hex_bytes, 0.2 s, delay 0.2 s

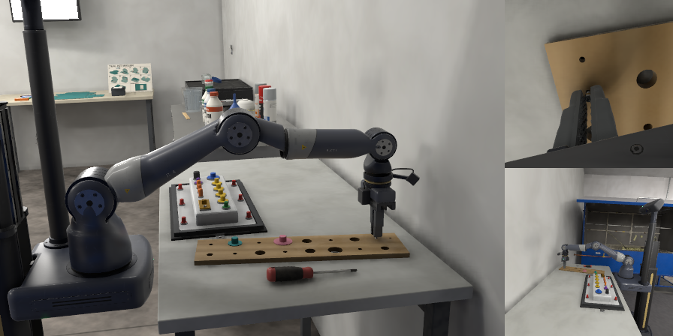R 297 498 1213, 1 100 1, 16 1 -99, 8. Base. Camera 531, -1 26 97, 100 3 0

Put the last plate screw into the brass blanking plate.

6276CD781800800800FF5800800800
